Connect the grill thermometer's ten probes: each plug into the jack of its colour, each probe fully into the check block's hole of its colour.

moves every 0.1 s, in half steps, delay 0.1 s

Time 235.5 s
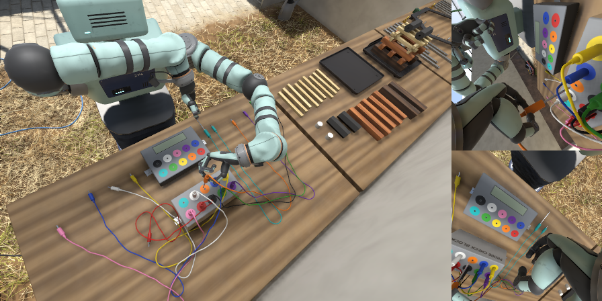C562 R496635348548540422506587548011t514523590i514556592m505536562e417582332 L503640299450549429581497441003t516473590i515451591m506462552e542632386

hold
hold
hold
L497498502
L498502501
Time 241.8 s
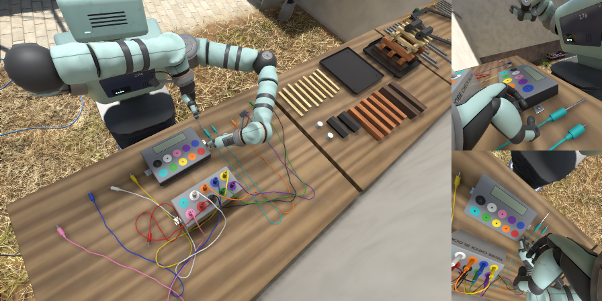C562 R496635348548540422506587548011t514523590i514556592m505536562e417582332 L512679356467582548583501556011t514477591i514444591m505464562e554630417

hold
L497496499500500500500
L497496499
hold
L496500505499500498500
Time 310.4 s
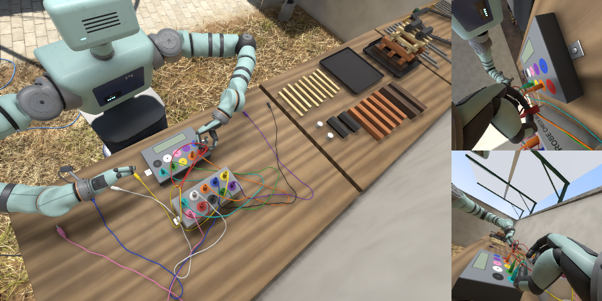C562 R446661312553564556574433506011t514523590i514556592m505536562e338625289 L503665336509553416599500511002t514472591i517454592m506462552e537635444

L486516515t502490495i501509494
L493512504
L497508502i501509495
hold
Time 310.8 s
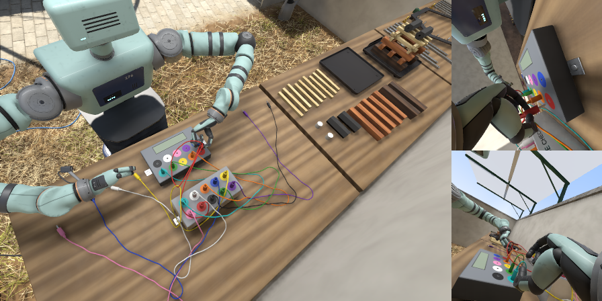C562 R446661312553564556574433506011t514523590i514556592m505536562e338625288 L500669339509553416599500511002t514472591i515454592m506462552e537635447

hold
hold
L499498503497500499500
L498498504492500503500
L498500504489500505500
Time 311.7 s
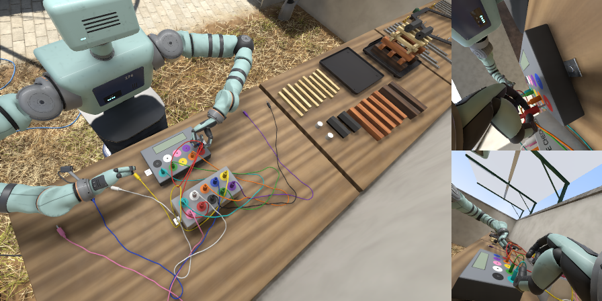C562 R446661312553564556574433506011t514523590i514556592m505536562e338625288 L499670339507546411599505511002t514472591i516454592m506462552e536641450

L499502503496500501500
L498500501
L498502501
L498504501
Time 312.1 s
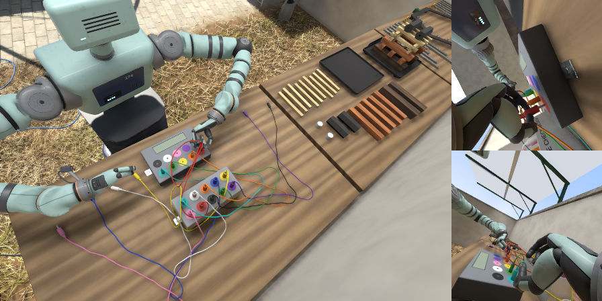C562 R446661312553564556574433506011t514523590i514556592m505536562e338625288 L499671340507542410599507511002t514472591i516454592m506462552e535644451

L499506503
L499504503
L498502501t502489495i503512493m500501501
Lt502487493i503513491
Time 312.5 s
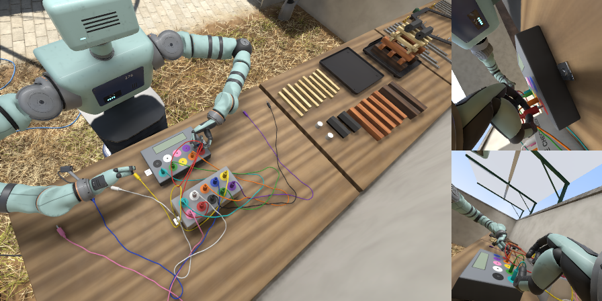C562 R446661312553564556574433506011t514523590i514556592m505536562e338625288 L499672340507542410599507510002t513472591i516454592m506462552e535645451

Lt503485492i503515490
Lt504483491i504516489
L501500502501500497500t505477485i505521482
L503500501500500493500t505476483i505523480
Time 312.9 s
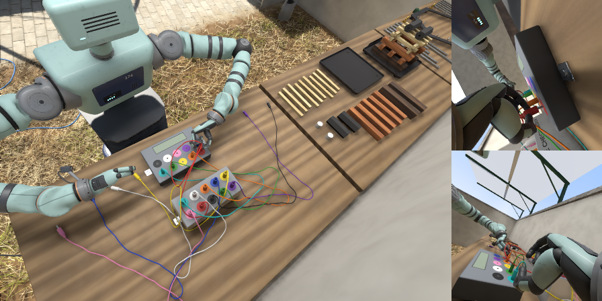C562 R446661312553564556574433506011t514523590i514556592m505536562e338625288 L499672340507542410599507510001t512472591i516454592m506463553e535645451

L503502501500500493500i506523480
L504504502500500493500
L504506502
L504510502
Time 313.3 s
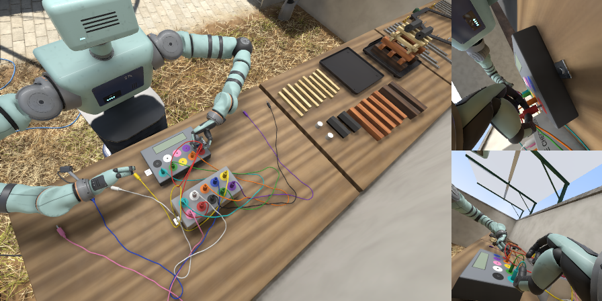C562 R446661312553564556574433506011t514523590i514556592m505536562e338625288 L499672339509542410599502510000t512471590i515453592m506463553e536643451

L505512504
L505514504
L505516504
L507520503
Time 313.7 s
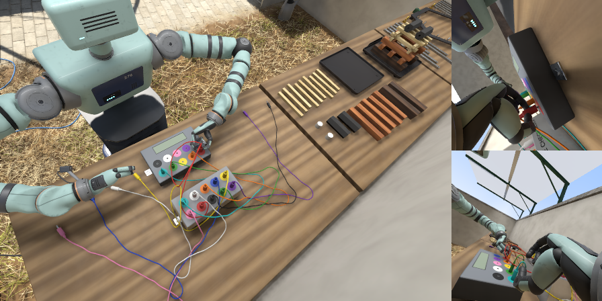C562 R446661312553564556574433506011t514523590i514556592m505536562e338625288 L499674340509541409599501510000t512470590i515453592m506463553e536644451

L506520501
L506514501
hold
hold
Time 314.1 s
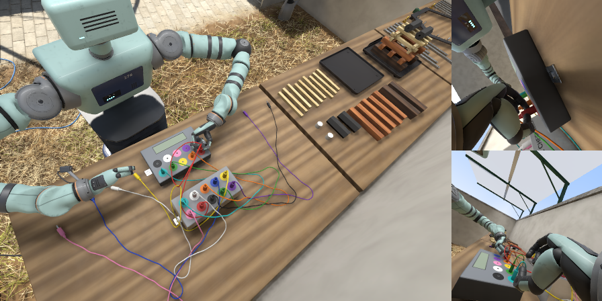C562 R446661312553564556574433506011t514523590i514556592m505536562e338626288 L500676340509541409599502510000t510470589i515453593m506463553e535645451

hold
L501504502t504487493i503514491
R504498502498498501500 L499496503499500498500t501500500i500501500
R507504500497490509500 L499496503t500501500i500499500
R511512498495482518500 L499494503t500501500i500499500
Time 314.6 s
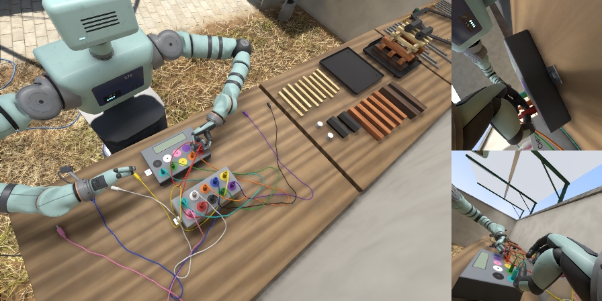C562 R446661312553564556574433507011t514523590i514556592m505536562e339626288 L500675340509542409599502510000t510470590i515452593m506463553e536645451

R515520494491472526500 L497478514t500502499i500499499
R518524495486464533500 L500458524498500497500t500502499i500498499
R517524496484460540500 L510440515498502479500t501507500i499492499m500501503
R514524495484460540500 L522432500497504461500t503505501i499493499m500500505
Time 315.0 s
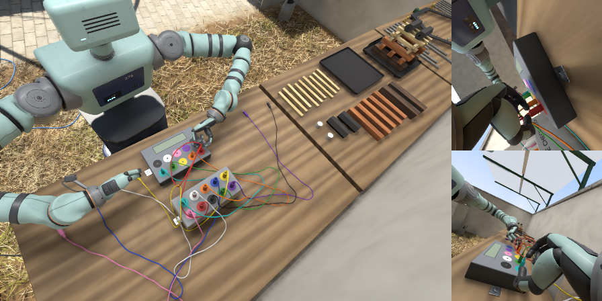C562 R449666311527575560582449527011t514523590i514556592m505536562e349628283 L500671342510541409599500511004t510473589i515450592m506463553e535641454

R515526494484460540500 L527436486494508448500i499496499m500500506
R515528494484460540500 L528442481495514443500t503500501m500500505
R515530497485460539500 L531444479495524443500m500500505
R513530501486462536500 L533444478492536450500
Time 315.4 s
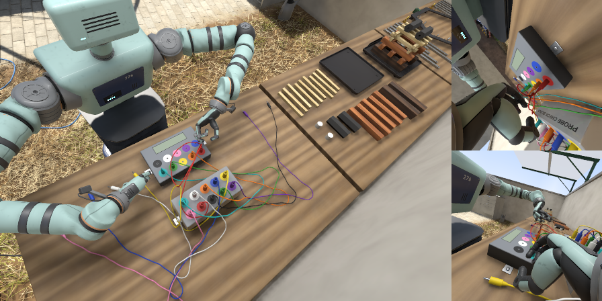C562 R451673309484584553580480557011t514523590i514556592m505536562e370628277 L506657340517533407593464505011t513477590i514444592m506463559e535628452

R507530503490474524500 L535446476489546459500t501500500
R501528504495486513500 L535446474485552471500
R496516505497492507500 L533446470480556482500
R497504502 L533450470479554490500
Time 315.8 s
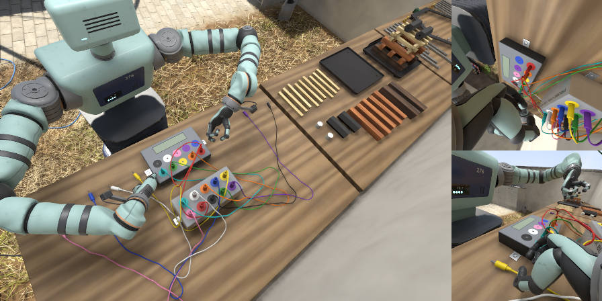C562 R452680309458581541568499573011t514523590i514556592m505536562e386629277 L513645334494522403575437481011t514477590i514444591m506463562e537628443

L533462473482540498500
L528474476487524502500
L514486488493510500500
hold
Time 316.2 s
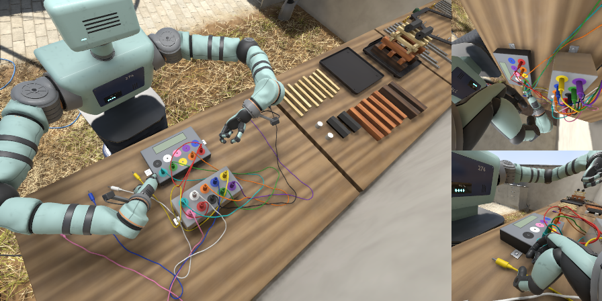C562 R452681309456581540567500574011t514523590i514556592m505536562e386629277 L520636328464510407565431467011t514477590i514444591m506463562e538631431

hold
L498498501
R496500505
R493502507
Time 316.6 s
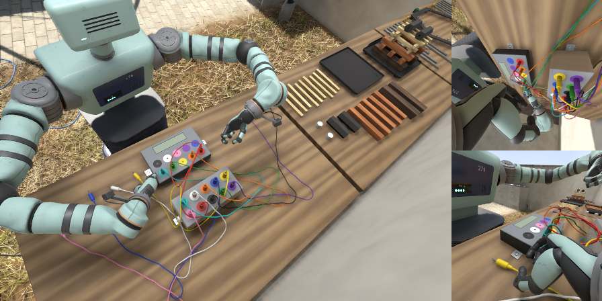C562 R452681309456581540567500574011t514523590i514556592m505536562e386629277 L520636328463509408564431467011t514477590i514444591m506463562e538631430

R490502507
R488502508
R490502510
R491500508
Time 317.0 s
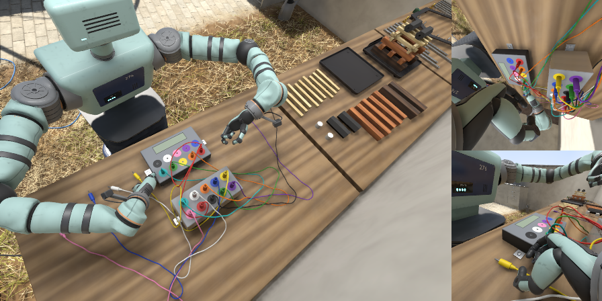C562 R451682310456581540567500574011t514523590i514556592m505536562e385629277 L520636327463509408564431467011t514477590i514444591m506463562e538631430

R491500508
R491502508
R490502507
R490502507
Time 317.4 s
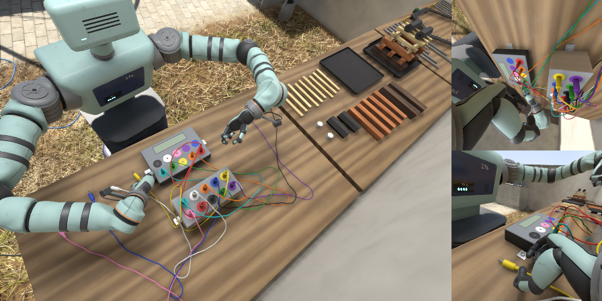C562 R449683312456581540567500574011t514523590i514556592m505536562e383630277 L520636327463509408564431467011t514477590i514444591m506463562e538631430

R491504508
R493504507
R492504506
R490504507
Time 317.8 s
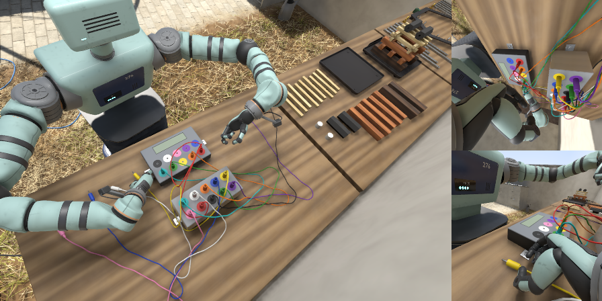C562 R447684313456581540567500574011t514523590i514556592m505536562e382630277 L520636327463509408564431467011t514477590i514444591m506463562e538631430

R491506508
R493506507
R493504507
R493504507
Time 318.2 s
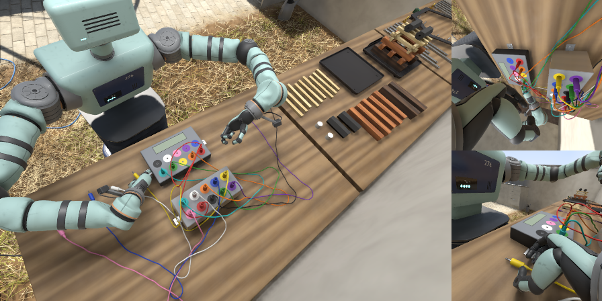C562 R446686314456581540567500574011t514523590i514556592m505536562e381631277 L520636327463509408564431467011t514477590i514444591m506463562e538631430

R493504507499500498500
R493504507
R493506504
R497508502
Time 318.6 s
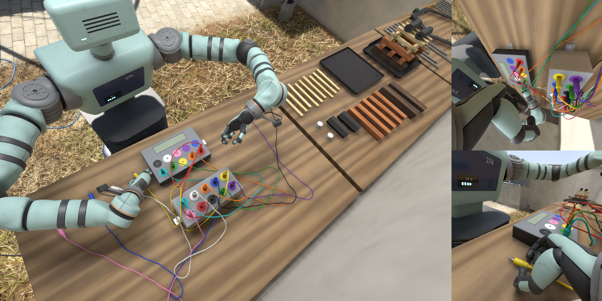C562 R445687315457581539567500574011t514523590i514556592m505536562e380631277 L520636327463509408564431467011t514477590i514444591m506463562e538631430

R497508502
R497504502
hold
hold
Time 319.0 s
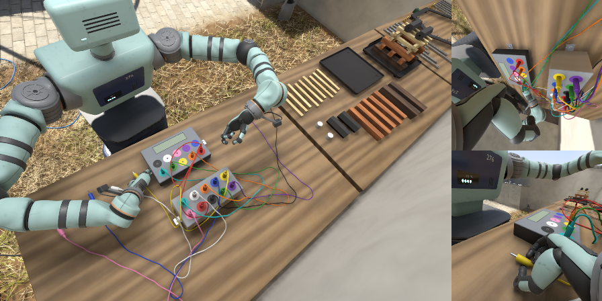C562 R444689316457581540567500574011t514523590i514556592m505536562e379632276 L520636327463509408564431467011t514477590i514444591m506463562e538631430

Rt500504500i500495500
hold
hold
Rt500503500i501495500
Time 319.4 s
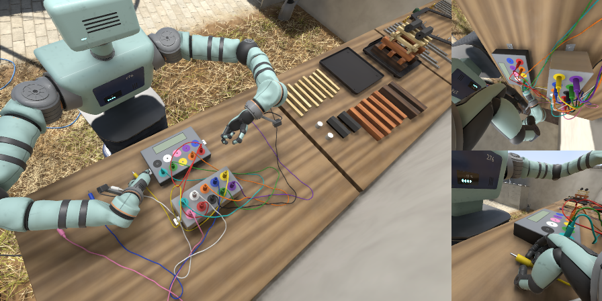C562 R444689316457581540567500574006t515526590i515552592m505536562e379632276 L520636327463509408564431467011t514477590i514444591m506463562e538631430

Ri501495500
Ri501495500
Rt500499500i500498499
Rt501507496i501492495m500500498
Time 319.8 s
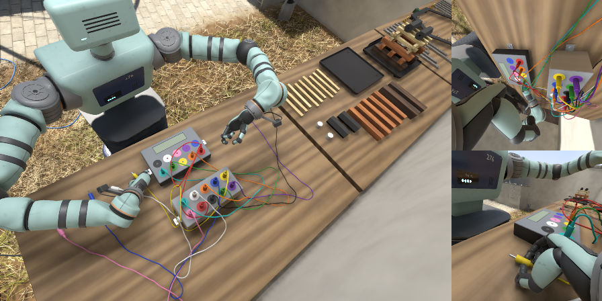C562 R444689316457581539567500574003t515527590i516549592m505536562e379632276 L520636327463509408564431467011t514477590i514444591m506463562e538631430

Rt502513493i503487491m500500497
Rt501510495i502490494
R498490501t500508497i501493497m500500497
R500474500m500500497e506484501
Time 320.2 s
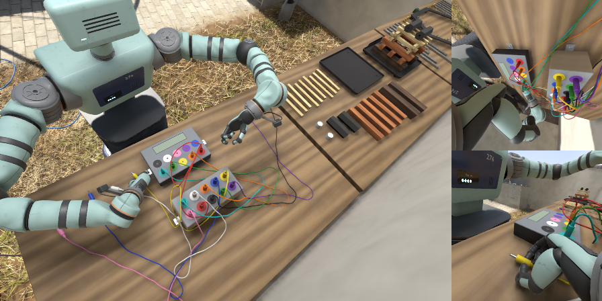C562 R444689316457581539567500574001t515528589i516547591m505536559e380632276 L520636327463509408564431467011t514477590i514444591m506463562e538631430

R504456499499494491500t501507497
R513438498495486475500m500500497
R523432499495478460500
R528436503495474453500
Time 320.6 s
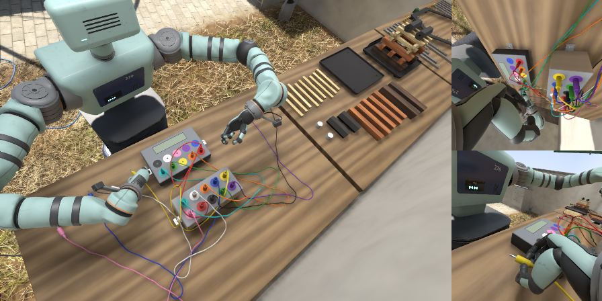C562 R447679315466587534561493579001t515528590i515547591m505536556e379627277 L520636327463509408564431467011t514477590i514444591m506463562e538631430

R532444505494472448500m500501498
R536450507493472447500
R537456509493472447500t501509496i502491495
R536462510493472447500t501511495i502489494m500501499
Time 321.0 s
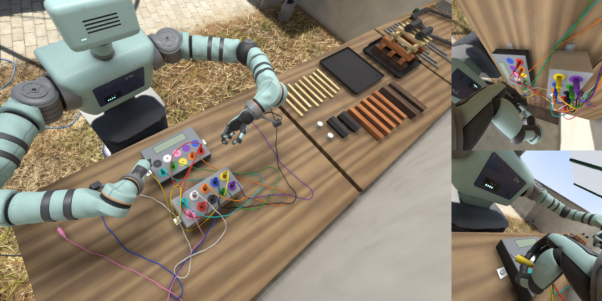C562 R456668315496597525537478590002t515528590i515547591m505537554e379625277 L520636327463509408564431467011t514477590i514444591m506463562e538631430

R537466511493472447500t502513494i503488493
R541468514493472447500t502515492i502487491
R542472515493472447500t502516491i502485490
R542478515493474447500t503517491
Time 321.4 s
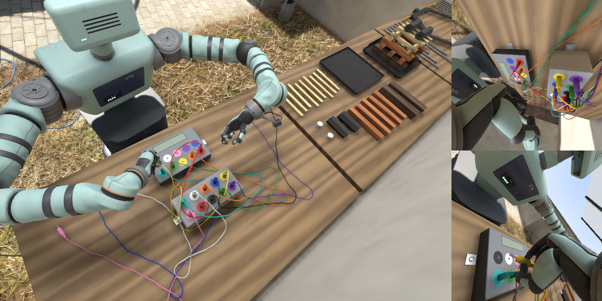C562 R466660318530593523505475597001t515529590i516547591m505538553e381626277 L520636327463509408564431467011t514477590i514444591m506463562e538631430

R544482518493474447500
R546486522493472447500
R548494525493472447500t502515492
R549508532493472447500t502513493i503487492
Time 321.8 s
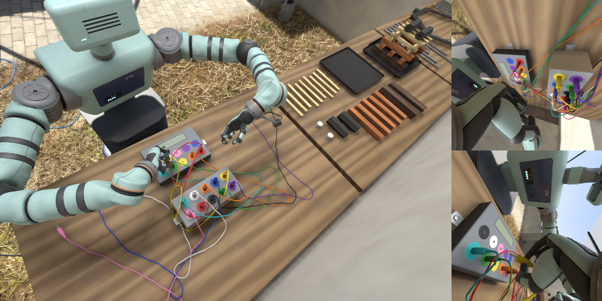C562 R477657322560575528476484596001t515529590i516547591m505538553e387631277 L520636327463509408564431467011t514477590i514444591m506463562e538631430

R539528536493476451500t502514492i503487491
R520548537496482462500t502516491i503485490
R505550528496488476500
R498538516498494489500t502513493i503487492m500500499
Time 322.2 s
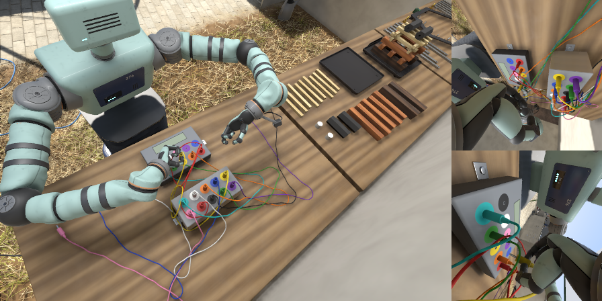C562 R485664330575555536457499590001t515529590i516547591m505538553e393642278 L520636327463509408564431467011t514477590i514444591m506463562e538631430

R497522507t501510496i502490495
R497512502t501508497i501491496
R496506501
hold
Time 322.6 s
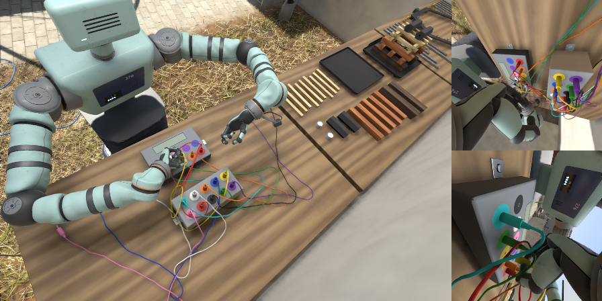C562 R485669331576553537456501590002t515528590i515547592m505538552e393646278 L520636327463509408564431467011t514477590i514444591m506463562e538631430

R498498501
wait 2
R498496501503500501500
R498498501508500497500
R500498500511500495500
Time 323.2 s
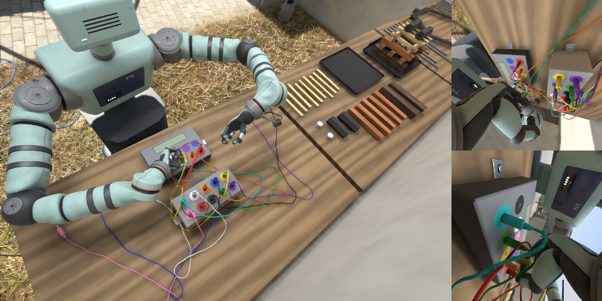C562 R485670331576553538456500590002t515528590i515547592m505538552e393646278 L520636327463509408564431467011t514477590i514444591m506463562e538631430

R500498500511500495500
R498500501511500495500
R498502501514500495500
R498502501511500495500
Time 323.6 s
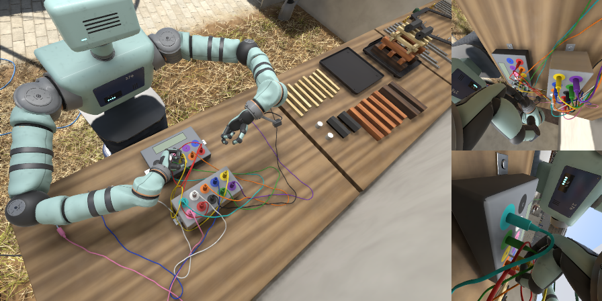C562 R486670331578547542456494589002t514528590i515547592m505538552e392651279 L520636327463509408564431467011t514477590i514444591m506463562e538631430

R498502501
R498502501
R498502501
R498504501
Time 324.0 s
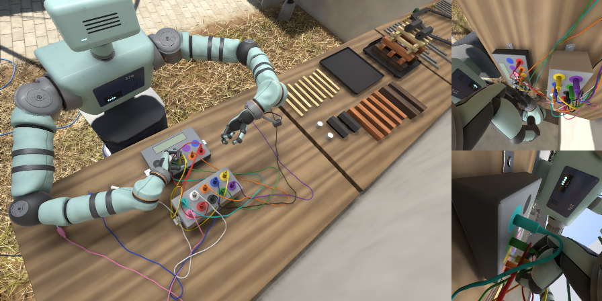C562 R486671331579543544455490589002t514528590i515547592m505538552e392654279 L520636327463509408564431467011t514477590i514444591m506463562e538631430

R498506501
R498504501
Rt501510496i502489494m500500501
Rt502512494i503488492
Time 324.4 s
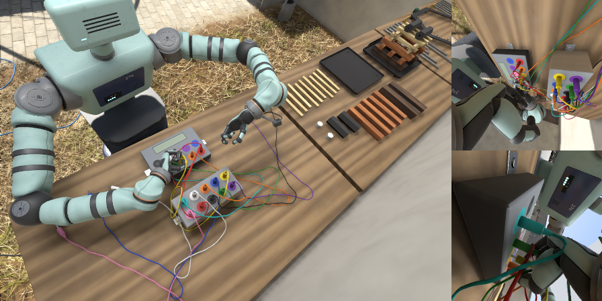C562 R486672331579543544455490589002t514528590i515547592m505538552e392655280 L520636327463509408564431467011t514477590i514444591m506463562e538631430

Rt502513493i502486491
Rt502515492i502485490
Rt503516491i504483489
Rt503518490i504482487
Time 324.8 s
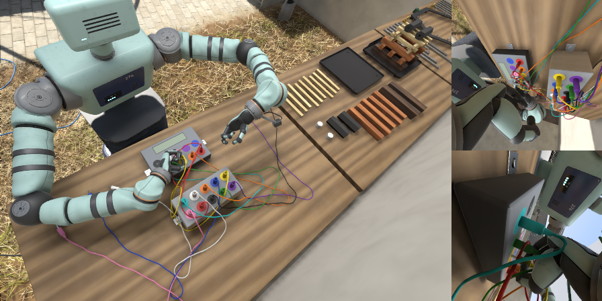C562 R486672331579543544455490589001t514529590i516547592m505538553e392655280 L520636327463509408564431467011t514477590i514444591m506463562e538631430

hold
hold
hold
hold
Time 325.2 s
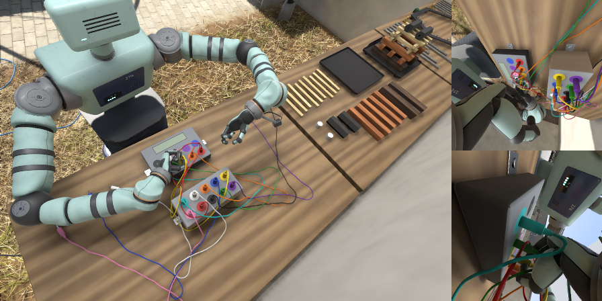C562 R486672331579543544455490589001t514529590i515547592m505538553e392655280 L520636327463509408564431467011t514477590i514444591m506463562e538631430

R498502501495500496500t504520488i505480485
R497504499489500495500t504523485i505478482
R499504498489500495500t505523484i506477481
R499506498492500496500t504523484
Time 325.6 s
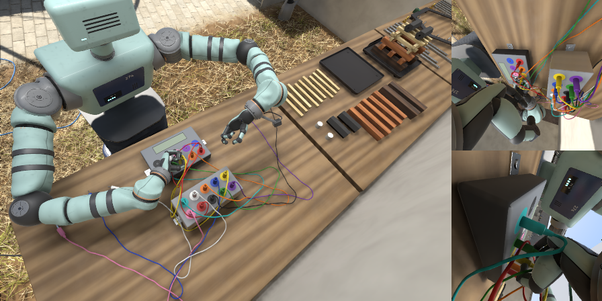C562 R486673331580543543455495589000t514530590i515547592m505538553e391654279 L520636327463509408564431467011t514477590i514444591m506463562e538631430

R498510497
R498512497
R498514497
R498518497
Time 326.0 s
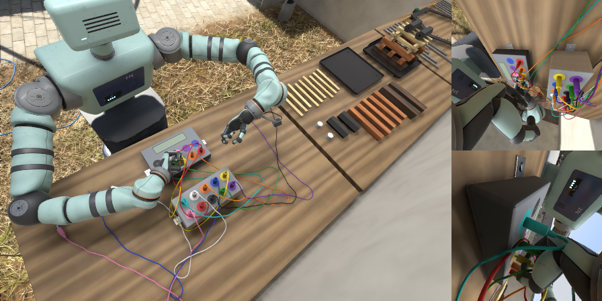C562 R486674331580543541455498589000t514530589i515547592m505538553e391654279 L520636328463509407564431467011t514477590i514444591m506463562e538631430

R499520496500502500500
R499520496
R499516496
hold
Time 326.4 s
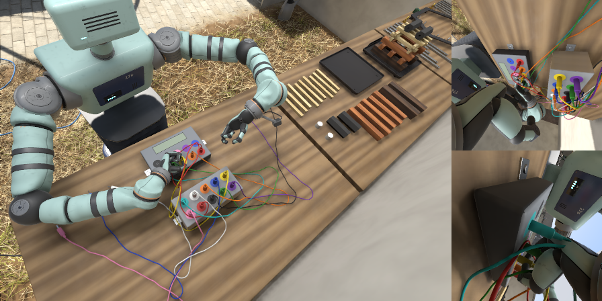C562 R486676331580544541455498589000t513531589i515548592m505538553e391654280 L520636328463509407564431468011t514477590i514444591m506463562e538631430

R499514496
hold
hold
hold
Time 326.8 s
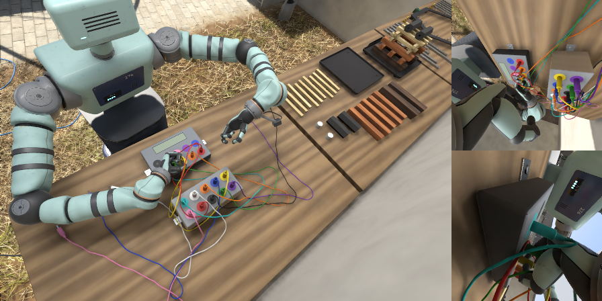C562 R486676331580544541455498589000t511531589i515548592m505538553e392655280 L520636328463509407564431468011t514477590i514444591m506463562e538631430

R499506498t507520487i506478482
R498500501500500500500t505510495i503488491m500499504
Rt503497500i500502498m500500506
R497498499t502493502i499508500m500499508
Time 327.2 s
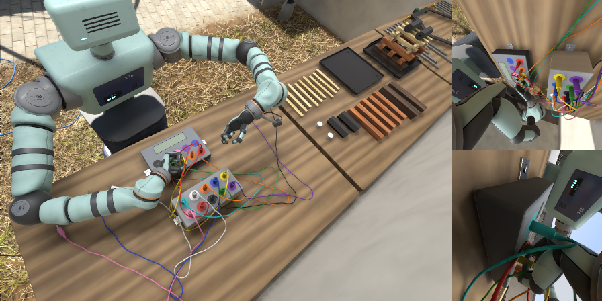C562 R486676331580544541455498589000t512530589i515548592m505537555e392654279 L520636327463509408564431467011t514477590i514444591m506463562e538631430

R497478499t503492502i499508500
R494452499500502500500t502493502i499507500m500499503
R477436487501506509500t501497500i500503499m500500502
R455432470505510521500i500499500e462444487
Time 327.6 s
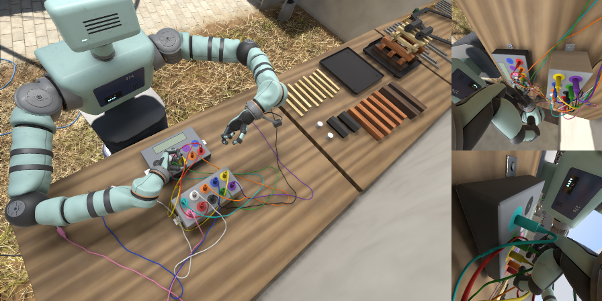C562 R485670330580545540456497590012t515523591i514557592m505537561e391652279 L520636327463509408564431467011t514477590i514444591m506463562e538631430

R439454457508518536500t499501500
R432480450511526548500i500499500
R432496450512528553500
R436502452513528554500
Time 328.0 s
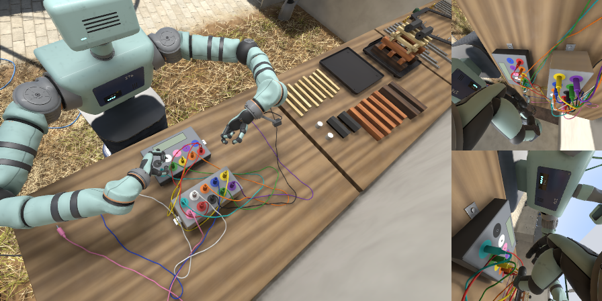C562 R471662319569565531475481595011t514523591i514556592m505537562e379640276 L520636327463509408564431467011t514477590i514444591m506463562e538631430

R441506456513528554500
R446508459511528555500
R447508461511528555500
R446510459510528554500
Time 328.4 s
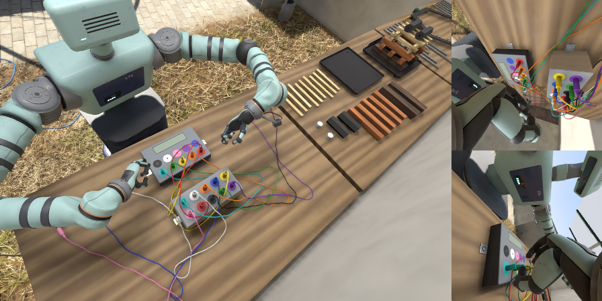C562 R458665309543587526507468594011t514523591i514556591m505537562e368632277 L520636327463509408564431467011t514477590i514444591m506463562e538631430

R445512462510528554500
R446512464511528555500
R445514462513528554500
R444518461512528553500
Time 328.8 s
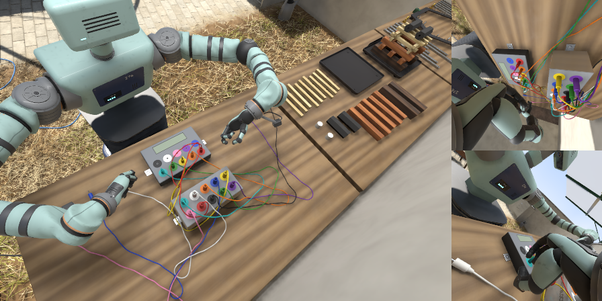C562 R445668300510595529541470586011t514523591i514556591m505537562e362627278 L520636327463509408564431467011t514477590i514444591m506463562e538631430

R440520461510528554500
R435524462510528554500
R433530461510528554500
R430536465510526551500
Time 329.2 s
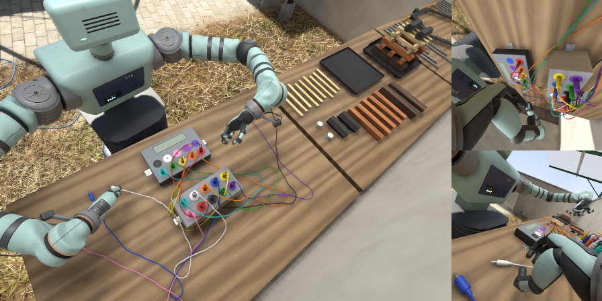C562 R430674291479590539569485571011t514523591i514556591m505537562e358626280 L520636327463509408564431467011t514477590i514444591m506463562e538631430

R441536477506518537500
R457532493502510521500
R477520501501504509500
hold
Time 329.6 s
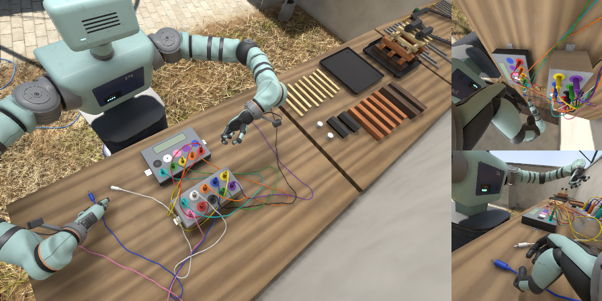C562 R418681287464581546579500562011t514523591i514556591m505537562e354627281 L520636327463509408564431467011t514477590i514444591m506463562e538631430

hold
hold
hold
hold
R487504516
